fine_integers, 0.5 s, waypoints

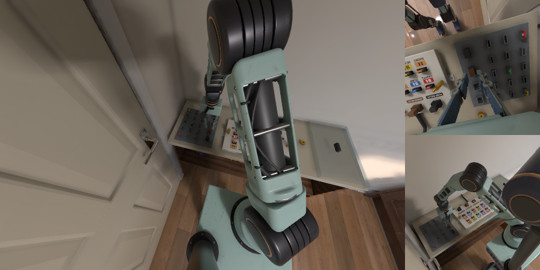R 445 246 80, 0 0 -100, -4 100 0, 26. Base. Camera -13 155 702, 52 15 -84, 28 -96 0
44459,24553,8038,558,-31401,11,2629,0,0,0

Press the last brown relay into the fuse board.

44459,24553,7638,619,-31402,-64,2629,-8,-9,2
